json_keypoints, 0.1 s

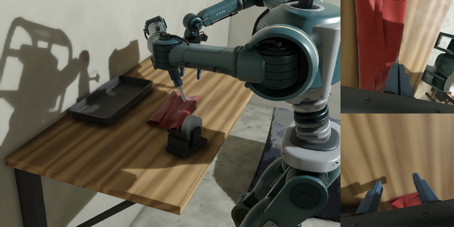R 447 -294 61, 0 0 -100, -100 1 0, 59. L 420 -87 106, -42 1 -91, -91 1 42, 1. Base. Camera -78 1218 683, 33 -83 -45, -92 -38 2
{"right": {"points": [447.9, -293.9, 180.5, 487.1, -294.0, 60.3, 407.6, -293.3, 60.7]}, "left": {"points": [470.5, -87.8, 214.9, 409.9, -86.8, 110.7, 429.2, -86.9, 101.7]}, "base": [0.0, 0.0, 0.000]}

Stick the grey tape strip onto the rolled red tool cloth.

{"right": {"points": [447.7, -293.6, 180.7, 486.9, -293.6, 60.5, 407.4, -293.0, 60.9]}, "left": {"points": [470.4, -87.6, 215.0, 410.4, -86.6, 110.6, 428.5, -86.8, 102.1]}, "base": [0.1, -0.1, 0.000]}
